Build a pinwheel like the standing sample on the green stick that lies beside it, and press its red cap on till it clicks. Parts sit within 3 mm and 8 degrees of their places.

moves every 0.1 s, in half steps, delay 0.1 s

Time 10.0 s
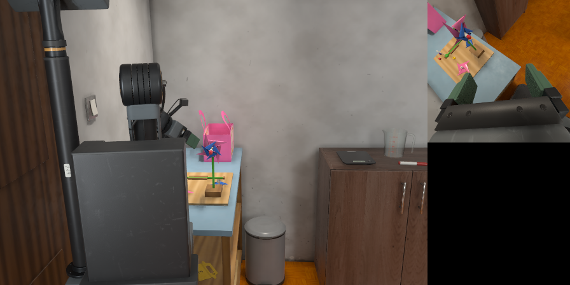C515 R475591583558563551565500424094e458528480

hold
B496500498
B487500491
B474500482
B461501473
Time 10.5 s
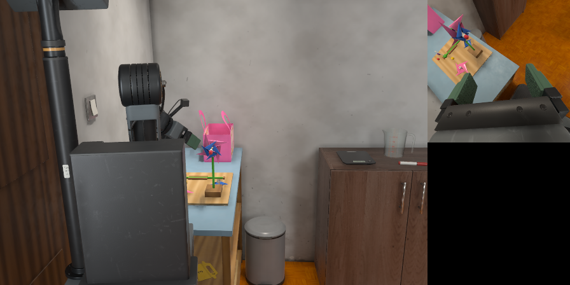C515 R478592577560563549563500423094e458528474

R502498496 B451502466
B444502461
B439502460
B437502459
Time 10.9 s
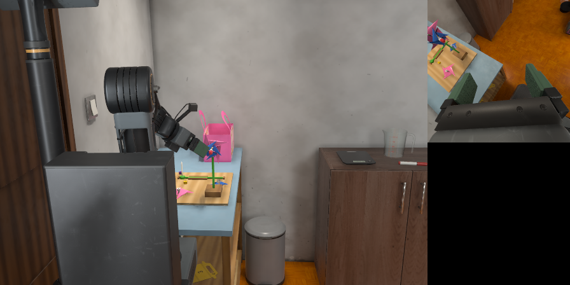C515 R487591550565563542554500416094e455528450

B439502459
B444502462
B451502467
B460501474
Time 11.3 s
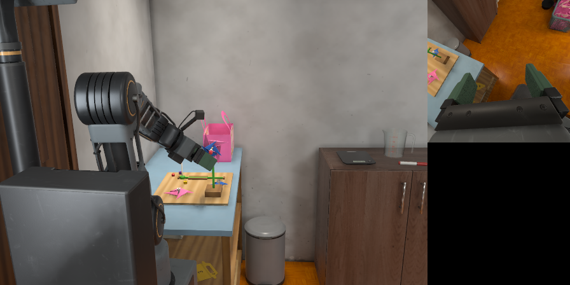C515 R493591521569563534544500410094e450528426

B472501483
R498502504 B486500492
B498500496
B505500491
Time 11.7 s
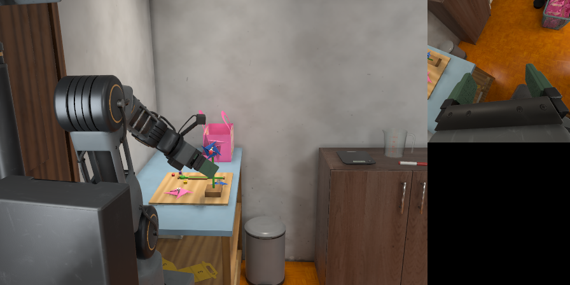C515 R494591512570563532541500409094e448528418

B509500480
B512500468
R502500501 B516500458
B521499450
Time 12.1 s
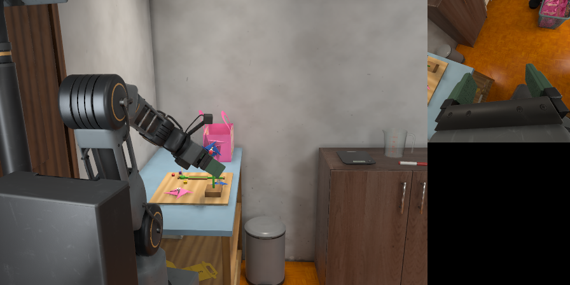C515 R502591513573563526533500406094e449528423

R502500501 B524499442
B526499436
R501500498 B529498431
B531498425
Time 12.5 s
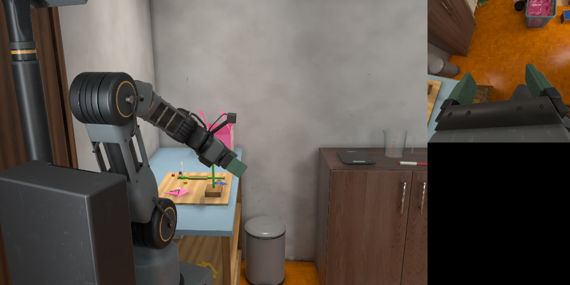C515 R520591512576563512515500401094e451528434

B532498422
B533498420
R501500498 B534498418
B534497418
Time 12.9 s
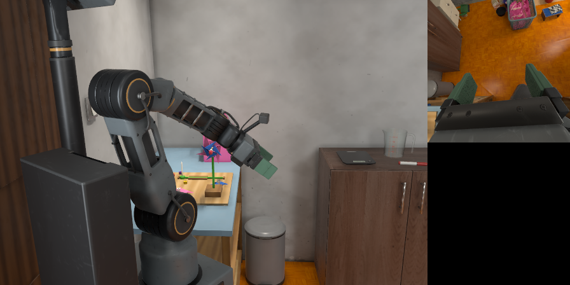C515 R543592506577563494491500400094e457528446

B533497420
B531498425
B529498431
B527498435
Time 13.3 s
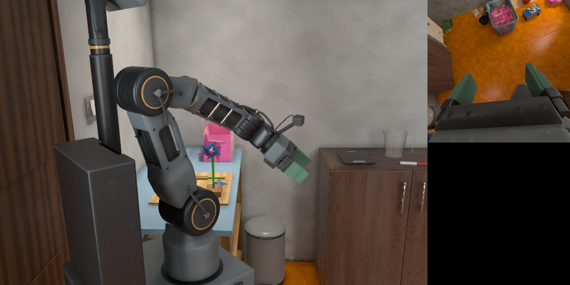C515 R563592495574563476469500405094e465528456

B525498441
B522499450
B518499459
B514499467
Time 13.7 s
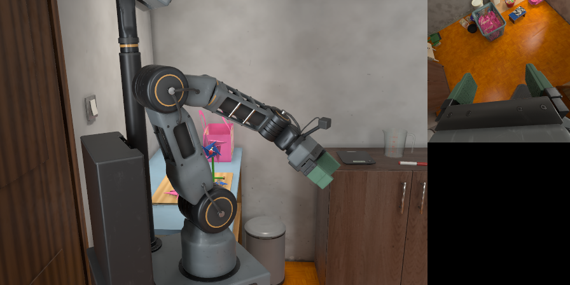C515 R575592485569563465454500411094e473528462

R499498502 B510499476
B505499487
R499500502 B502499497
B504499503
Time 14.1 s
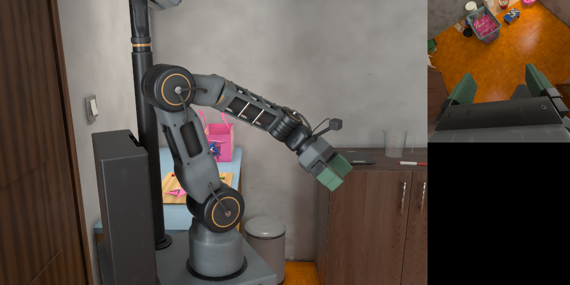C515 R578591481567563462450500413094e475528464

B508499507
B514500512
B519500517
B524500521
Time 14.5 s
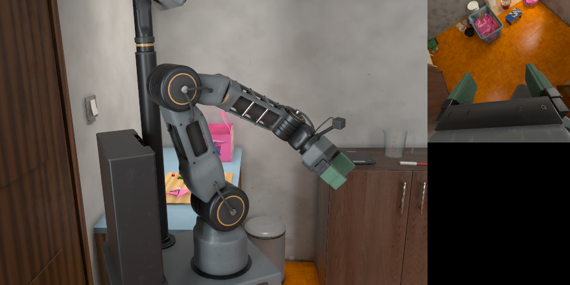C515 R583591486568563463452500412094e481528465

B529500525
B534501529
B538501533
B543501535
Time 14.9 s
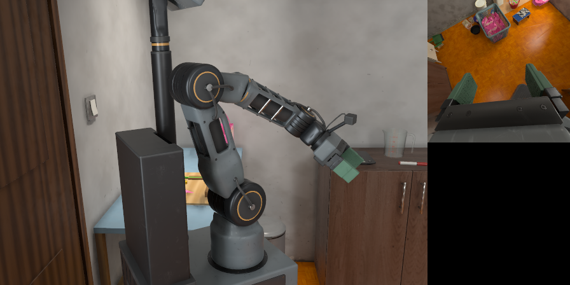C515 R595591499571563469459500409094e494528471

B547502538
B551502542
R499500502 B555502544
B559503546
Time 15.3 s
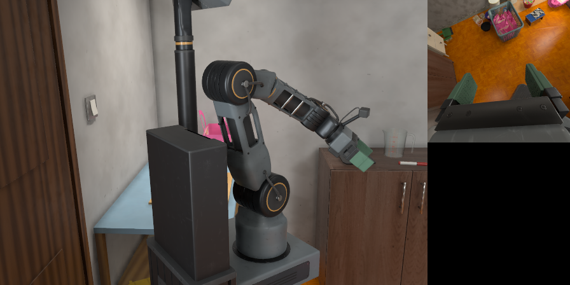C515 R611591521574563477470500405094e514528481

B562503550
B564503550
B566504551
B569504554
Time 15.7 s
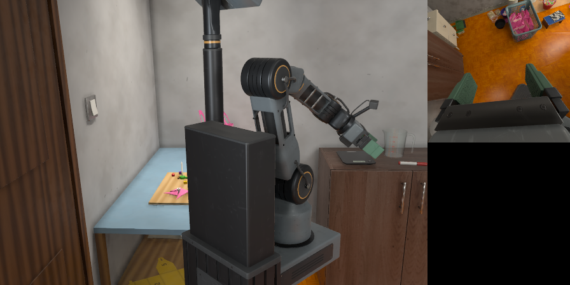C515 R627591551577563489485500401094e538528497

B571504554
B572504554
B573504555
B575504555
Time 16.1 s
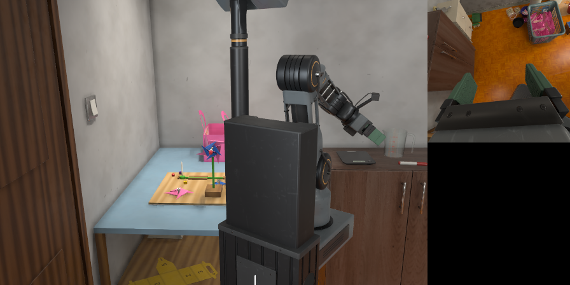C515 R639591588577563502502500400094e561528519

B575505556
B575505557
B574504555
B573504553
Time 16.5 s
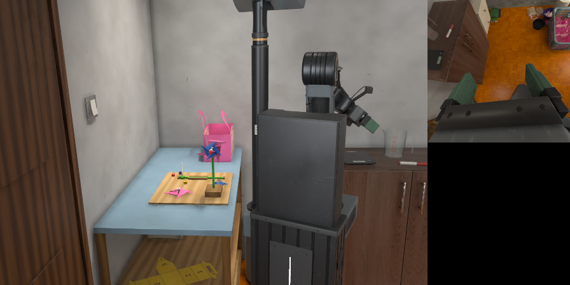C515 R646592627576563515519500402094e580528546

B573504555
B571504554
B569504552
B567504550
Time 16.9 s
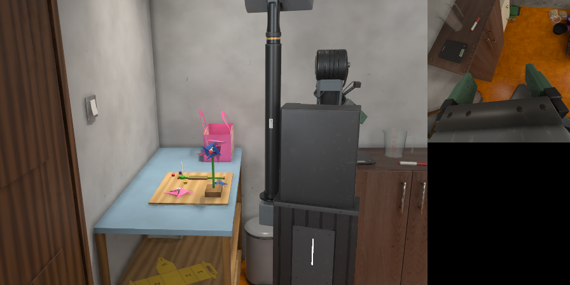C515 R645592666572563528536500407094e595528575

B565504548
B562503545
B559503542
B556503541
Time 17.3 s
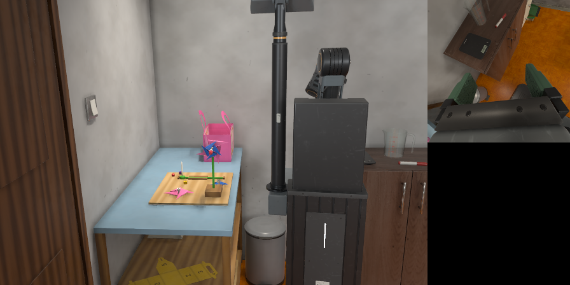C515 R640592699567563538549500413094e603528601

B552503540
B548502535
B544502531
B540502528
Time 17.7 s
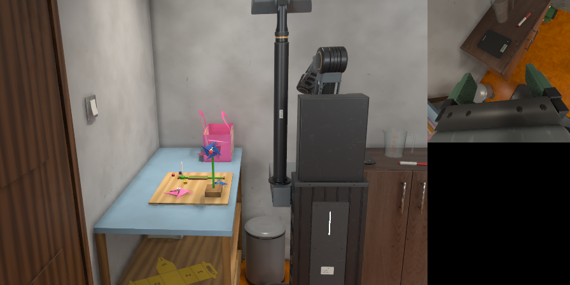C515 R632592724563563545559500419094e607528623

B535501525
B530501519
B525501517
R503500499 B521501513
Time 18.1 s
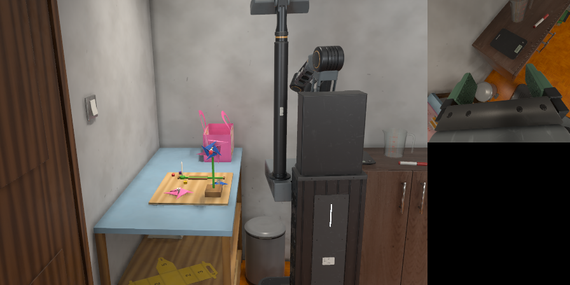C515 R626592740559563550564500424094e608528637

B516501509
B510501505
B505501503
hold
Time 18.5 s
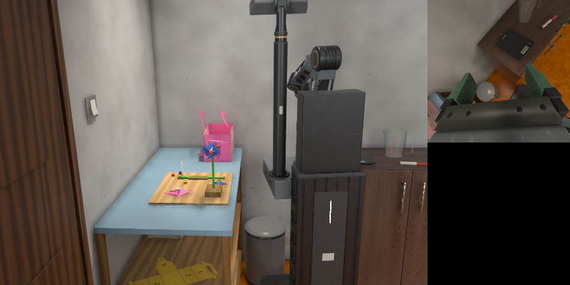C515 R624592745558563551566500425094e608528642

hold
hold
R491500505500494500500 B500500500
R479502513500488500500
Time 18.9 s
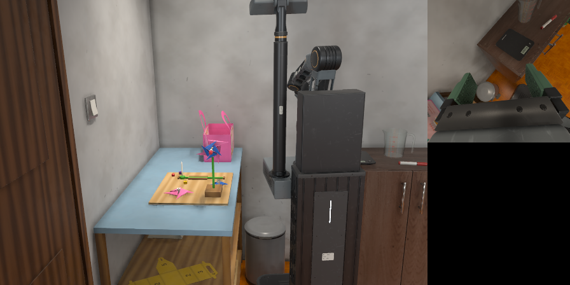C515 R623592746557563552567500426094e608528642

R463504521497478501500
R449506528497468501496
R439508531498464499500
R433508530498462499494
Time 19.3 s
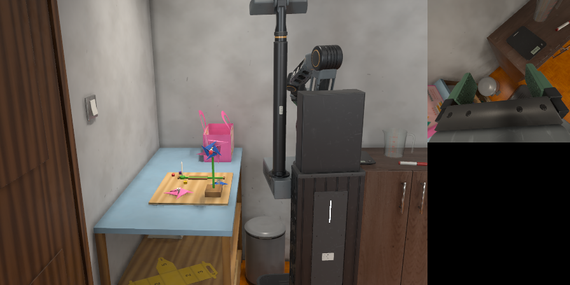C515 R613593751545564562581499441094e609527645

R429510529497462501500
R427510528497462501496
R426510525496462498500
R425512525496460498500
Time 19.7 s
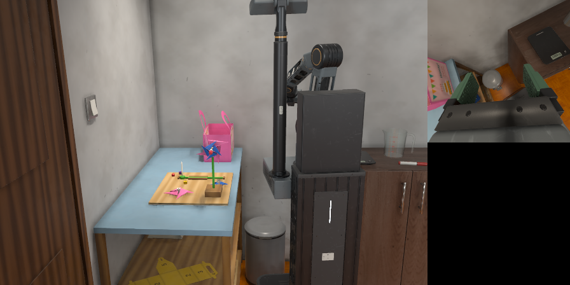C515 R598595757527566570594498466086e610526650

R422512521497460501500
R421512517498462499496
R418514513498462499500
R417516513498462499500
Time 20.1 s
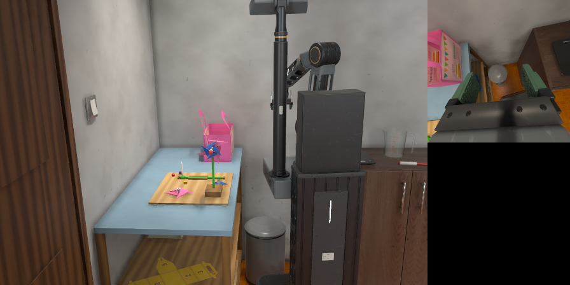C515 R580598761507567574600497494082e609524656

R416516508498462499500
R413518505498460499496
R412518502498460499500
R411518499498462499500
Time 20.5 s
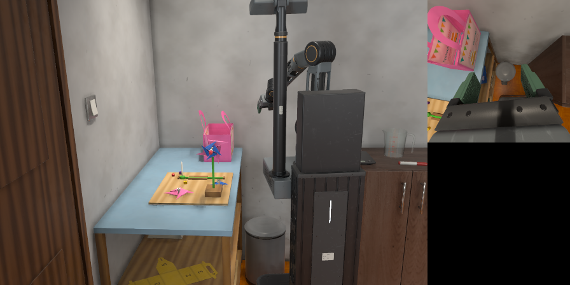C515 R562602762486568572597496523078e606523664

R411520495497462501500
R411522491499462502496
R410522488499462502500
R409522485500460500500
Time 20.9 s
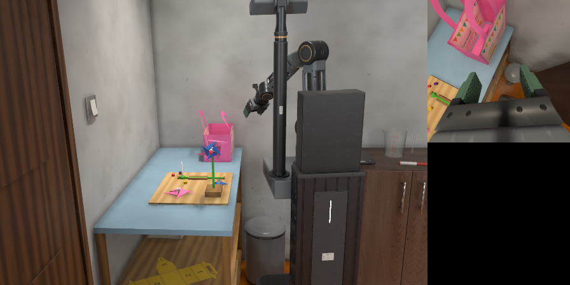C515 R542606761467569564587496549074e600523672

R408524481500460500500
R408526476499462502496
R409528473499462502500
R410530471499462502500
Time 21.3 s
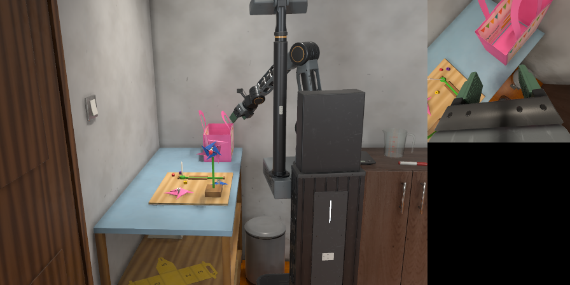C515 R523612756450569552570497572070e592525680

R410532466500462504500
R409534464500462504496
R409536459500462504500
R408542457500462504500
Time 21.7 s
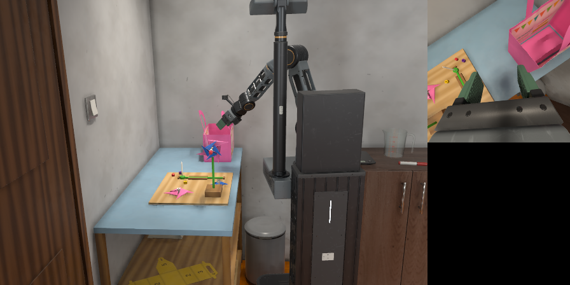C515 R503619748435567536547498588066e582529687

R409546453500462504500
R410548451500464506497
R414552451500464506500
R419556451500466506500
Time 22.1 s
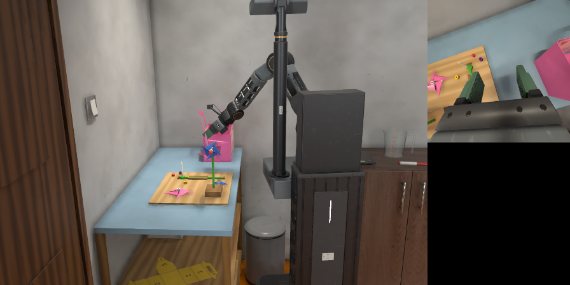C515 R483630738426565517521499598063e568536693

R421562451500468506500
R424566453500470506497
R432570456500474506500
R440572462500478506500
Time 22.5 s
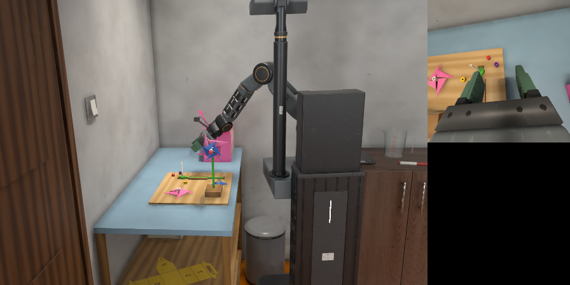C515 R467644728421561500500500600060e554549698

R455558472500484504500
R473540482499490502500
R488520493499496502500
hold
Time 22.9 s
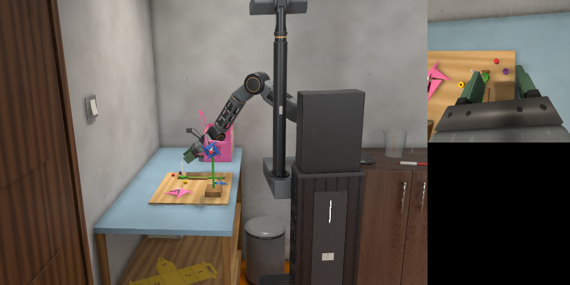C515 R460653723420560493491500600060e547557699

hold
hold
R488506503500500500468
R473514508
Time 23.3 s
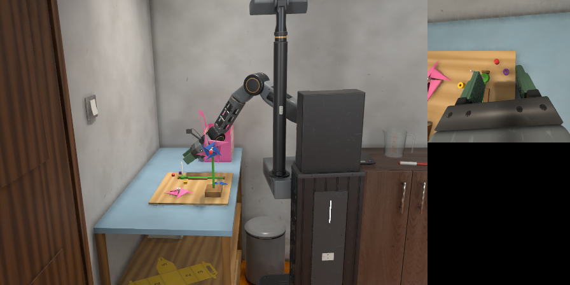C515 R459654724420559493491500600060e546558700

R459530511
R454542511
R468552508
R488552503
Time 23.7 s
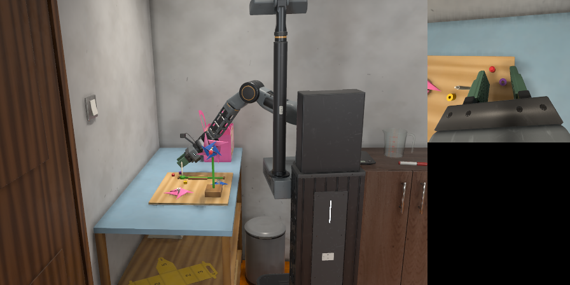C515 R451662726420560493491500600033e540569701

R499540502
R500528500
R502514501
hold
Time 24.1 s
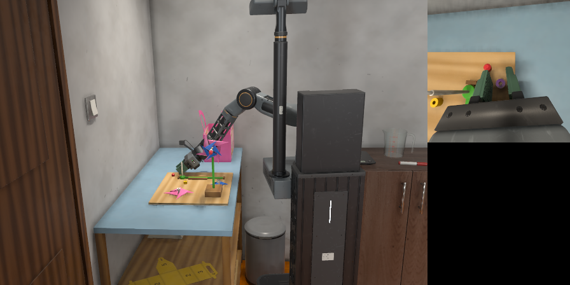C515 R451669726420560493491500600028e539574702

hold
R500500500500500500471
hold
hold
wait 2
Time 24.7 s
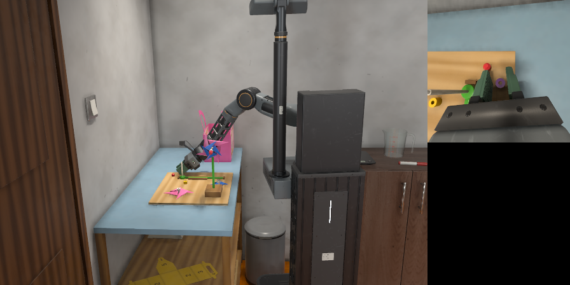C515 R451669726420560493491500600022e539574702

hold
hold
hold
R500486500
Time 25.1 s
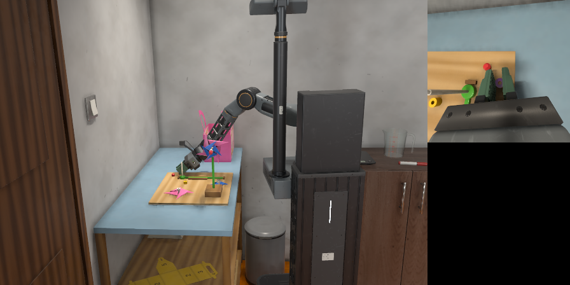C515 R451669726420560493491500600016e539574702

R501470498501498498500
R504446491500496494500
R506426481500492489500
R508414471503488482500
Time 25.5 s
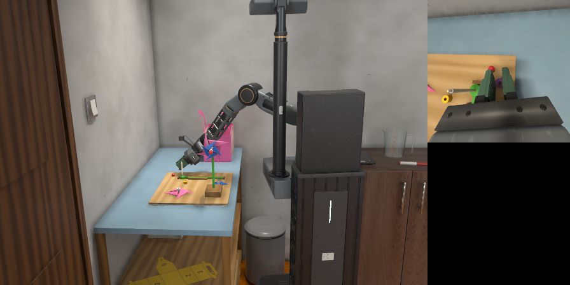C515 R451658724423563490488500599016e542565700

R510420461506484476500
R514436452504484476500
R518458451504484476500
R516486461505488483500
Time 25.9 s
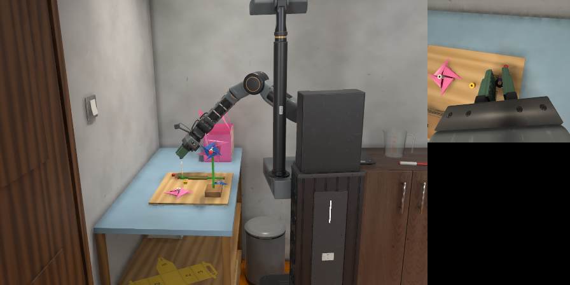C515 R454644714437576485476500597016e547554693

R513506473502494490500
R508510486
hold
R501500498
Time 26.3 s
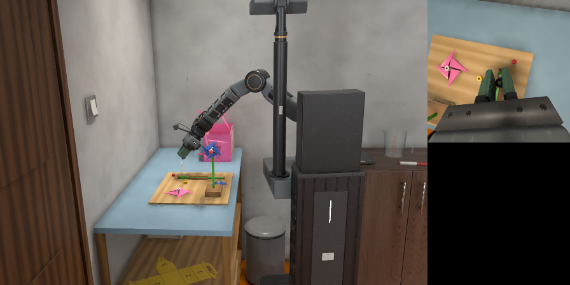C515 R456645711441579484474500596016e547553692

hold
hold
R496502498
R493506497
R491508496
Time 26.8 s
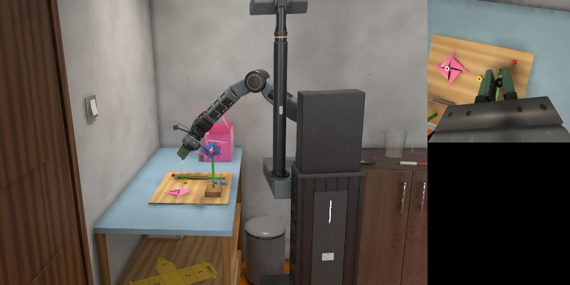C515 R455646710441579484474500596016e546554692

R493506497
R493506495
R493506495
R494508498
